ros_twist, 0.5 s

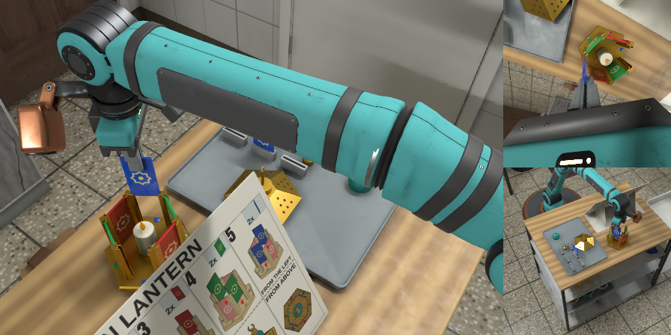R 785 368 1000, 1 1 -100, -80 59 0, 3. Base. Camera 259 492 1581, 54 -35 -77, -56 -83 -2

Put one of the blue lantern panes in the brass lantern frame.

twist: {linear: {x: 0.000, y: -0.001, z: -0.148}, angular: {x: 0.00, y: 0.00, z: 0.00}}
gripper: {position: 0.000}
cmd_vel: {linear: {x: 0.000, y: 0.000}, angular: {z: 0.000}}
